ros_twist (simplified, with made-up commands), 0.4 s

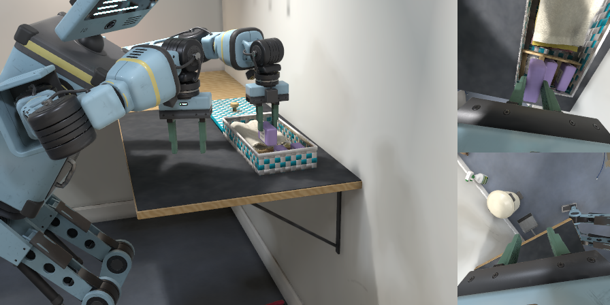R 431 -330 183, 1 0 -100, -100 5 -1, 53. L 616 0 128, -1 0 -100, 96 29 -1, 30. Base. Camera 575 -1522 590, -4 94 -33, 100 3 -4

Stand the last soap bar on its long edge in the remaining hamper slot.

right_twist: {linear: {x: 0.000, y: 0.000, z: 0.000}, angular: {x: 0.00, y: 0.00, z: 0.00}}
right_gripper: {position: 0.053}
left_twist: {linear: {x: 0.007, y: -0.008, z: -0.004}, angular: {x: 0.00, y: 0.00, z: -0.02}}
left_gripper: {position: 0.025}
cmd_vel: {linear: {x: 0.000, y: 0.000}, angular: {z: 0.000}}
